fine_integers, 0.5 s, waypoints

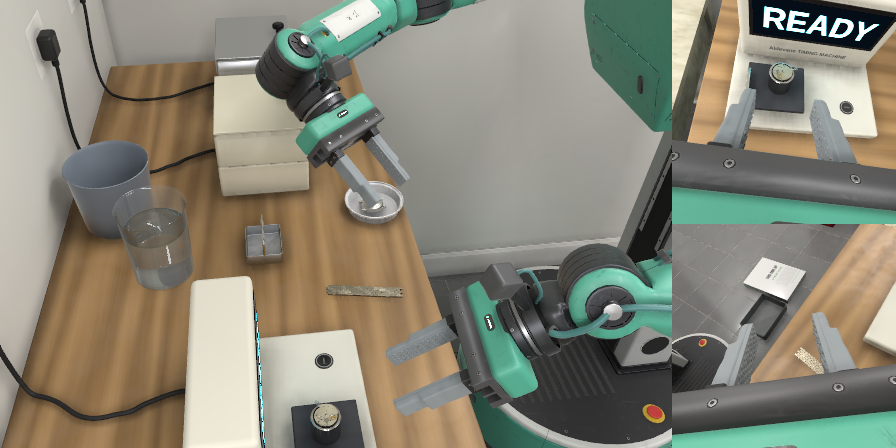R 594 262 170, -54 64 -55, 77 64 0, 50. L 627 538 139, 82 -5 -57, -7 -100 0, 50. Camera 751 905 674, -11 -75 -65, -99 14 1
59393,26189,17030,-9267,-19849,-4971,5002,62680,53844,13876,27527,-914,14477,4980

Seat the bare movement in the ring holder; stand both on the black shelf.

done
